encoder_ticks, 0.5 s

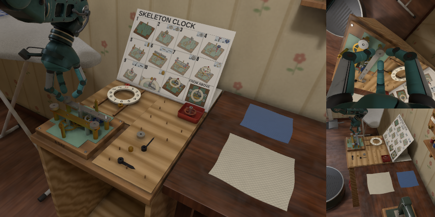R joints -41 35 41 11 -113 17, 371 280 852, 1 1 -100, 91 42 1, 30, tips 0 -24 152, 20 12 152, -20 12 152. Torso joints 809. Base. Camera 169 -356 1263, 56 59 -58, 76 -64 9
1582,2441,2516,2177,759,2239,30,0,-24,152,20,12,152,-20,12,152,809,0,0,2048

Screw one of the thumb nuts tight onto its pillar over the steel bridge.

1476,2386,2620,1752,801,1567,30,0,-23,152,21,11,152,-21,12,153,809,0,0,2048
